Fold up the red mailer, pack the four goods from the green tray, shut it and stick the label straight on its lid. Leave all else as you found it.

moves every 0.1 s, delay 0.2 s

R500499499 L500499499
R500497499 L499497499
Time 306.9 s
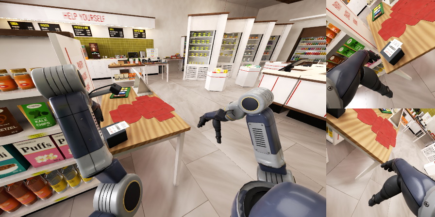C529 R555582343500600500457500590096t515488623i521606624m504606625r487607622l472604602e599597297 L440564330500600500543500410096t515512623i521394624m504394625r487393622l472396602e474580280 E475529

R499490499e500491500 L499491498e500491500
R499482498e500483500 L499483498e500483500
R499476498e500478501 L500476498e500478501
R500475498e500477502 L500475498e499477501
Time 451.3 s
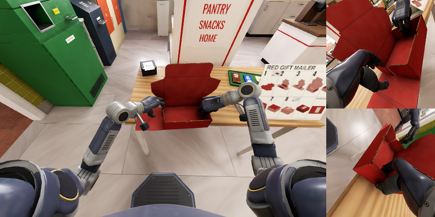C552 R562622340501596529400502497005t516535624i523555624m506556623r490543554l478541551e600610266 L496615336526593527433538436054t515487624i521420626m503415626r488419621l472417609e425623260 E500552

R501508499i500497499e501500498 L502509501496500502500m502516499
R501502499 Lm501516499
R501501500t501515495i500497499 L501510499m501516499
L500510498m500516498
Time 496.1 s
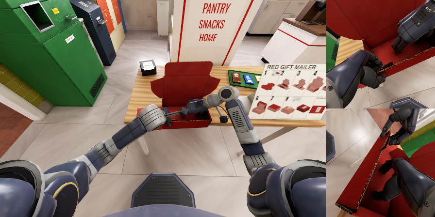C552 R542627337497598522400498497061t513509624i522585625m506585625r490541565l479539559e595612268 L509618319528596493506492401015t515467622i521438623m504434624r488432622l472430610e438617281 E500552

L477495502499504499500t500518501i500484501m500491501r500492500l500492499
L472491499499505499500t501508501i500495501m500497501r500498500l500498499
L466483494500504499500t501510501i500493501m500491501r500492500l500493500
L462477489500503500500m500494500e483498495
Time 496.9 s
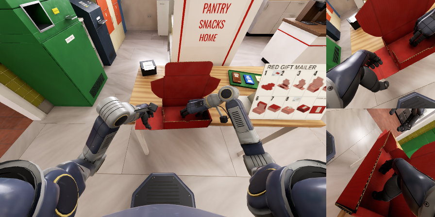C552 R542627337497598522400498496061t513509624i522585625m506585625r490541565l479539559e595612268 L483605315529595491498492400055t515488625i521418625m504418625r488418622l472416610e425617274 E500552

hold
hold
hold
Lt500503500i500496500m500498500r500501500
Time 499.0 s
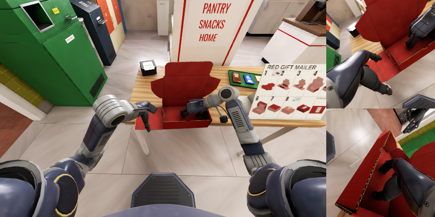C552 R542627337497598522400498496061t513508624i522584625m506585625r490541565l479539559e595612268 L490604317525597496486500401085t515503626i523405627m506401626r490460565l479461559e426615279 E500552

L526504498505506502500i500496498
L529506495505506502500t500496500i500502498m500504500e509496510
L531507493505505502500t500494501i500495499r500500499l500500499
L528509492504504502500t500485501i500501500m500507500r500500497l500500498
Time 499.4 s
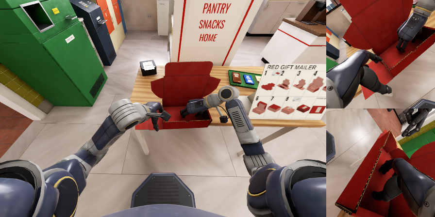C552 R542627337497598521400498496061t513508624i522584625m506585625r490541565l479539559e595612268 L501605316522598502477507403083t515502625i523405627m506404625r490460566l479461560e430613283 E500552

L522512493503504502500t500498500i500499499m500503500r499500500l501500500
L514518495i500505499r500500501l500500501
L506522497t500497500i500499500m500504500r500500501l500500501
L501518498t501481499i500505501m500510499r500499498l500500498
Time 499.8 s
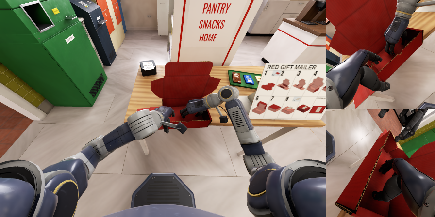C552 R542627337497598521400498496061t513508624i522584625m506585625r490541565l479539559e595612268 L511611313519598505472511405073t515496625i523406626m506409625r490460565l479461559e434614283 E500552

L499509499t500503499i500501499m500499500r500500501l501500500
Li500499498r500500501
L500500501i500498498l500500501
Li500501500
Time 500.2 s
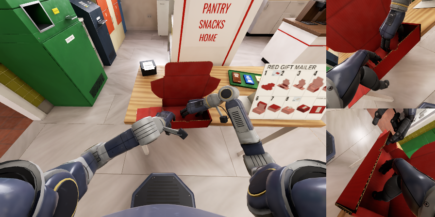C552 R542627337497598522400498496061t513508624i522584625m506585625r490541565l479539559e595612268 L511616312519598505472511405069t515493625i523407626m506410625r490460566l479461559e433617278 E500552

L500500499
L500500495
L500501492
L500501492
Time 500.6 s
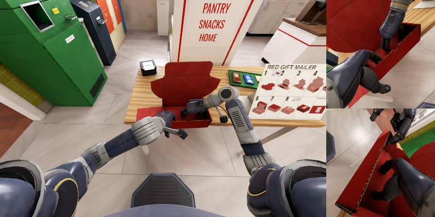C552 R542627337497598521400498496061t513508624i522584625m506585625r490541565l479539559e595612268 L511616311519598505472511405075t515499624i523408626m506408625r490460566l479461560e433618278 E500552

L500500494e499499500
L501500497e499499502
hold
Li501501499
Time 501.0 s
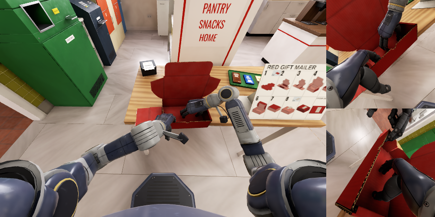C552 R542628337497598522400498496061t513508624i522584625m506585625r490541565l479539559e595612268 L511616309519598505472511405076t515499624i523408626m506408625r490460566l479461560e433618277 E500552

hold
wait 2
L497483503501501500500
L491468506503503500500t500501500i500500501m500499500
L478476503506507499500i500499501
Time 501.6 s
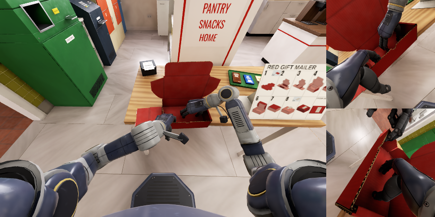C552 R542627337497598522400498496061t513508624i522584625m506585625r490541565l479539559e595612268 L511615309519598505472510405076t515499624i524408625m506408625r490460566l479461560e434617280 E500552

L467491498509510499500t500501500i500498500m500498500
L469498496508509498500t500501500e481523443
L478500497506506499500e495521446
L483501499505505499500e499514453
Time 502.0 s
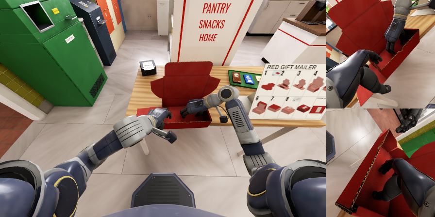C552 R542627337497598521400498496061t514508624i522584625m506585625r490541565l479539559e595612268 L501606309521597513462521410078t515500624i524407625m506407625r490460566l479461560e426620268 E500552

L483501500505505499500e498509456
L482501499506505499500t500501500i500499500m500499500e491503461
L483502498506505500500e480496467
L484503497505505499500e468488471
